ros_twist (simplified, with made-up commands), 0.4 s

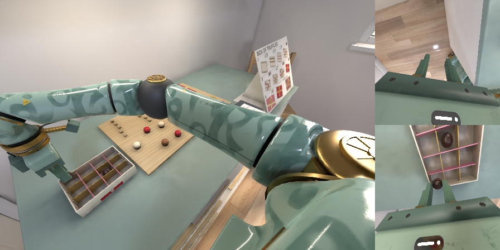R 584 24 870, 0 0 -100, -100 -8 0, 25. L 550 311 888, 0 -1 -100, -45 -89 1, 38. Base. Head -46 42. Camera 188 -60 1240, 51 -54 -66, -72 -69 0

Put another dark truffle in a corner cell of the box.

right_twist: {linear: {x: -0.001, y: 0.002, z: -0.009}, angular: {x: 0.00, y: 0.00, z: 0.00}}
right_gripper: {position: 0.022}
left_twist: {linear: {x: 0.000, y: 0.000, z: 0.000}, angular: {x: 0.00, y: 0.00, z: 0.00}}
left_gripper: {position: 0.038}
cmd_vel: {linear: {x: 0.000, y: 0.000}, angular: {z: 0.000}}
head: {pan: 0.00, tilt: 0.00}
